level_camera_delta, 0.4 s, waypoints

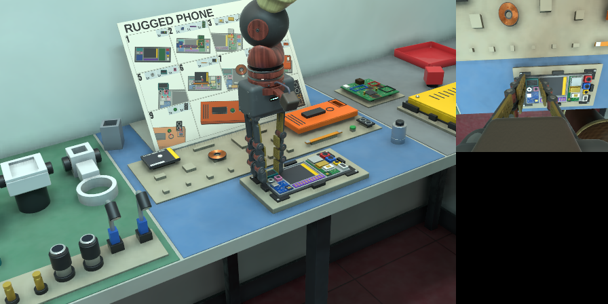R 48 506 849, 1 100 1, 88 -1 47, 31. Camera 545, -3 48 87, 100 6 0

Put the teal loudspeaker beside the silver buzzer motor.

R499502501499500500498
